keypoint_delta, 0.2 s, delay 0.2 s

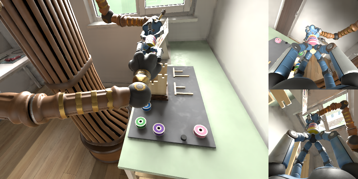R 36 271 565, 19 -4 98, -38 -92 4, 24, tips 0 -23 177, 21 1 176, 0 20 176, -21 0 176. L 65 265 725, -18 0 -98, -17 -98 3, 16, tips 0 17 179, 19 0 179, 0 -18 179, -17 0 179. Base. Camera 602, -7 66 75, 99 11 0

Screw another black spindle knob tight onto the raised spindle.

R501493499496502501500510502t500503499i497500499m500499500r504499498 L500500500503515500498485501t502484492i488499494m499522487r513500493 B500500500
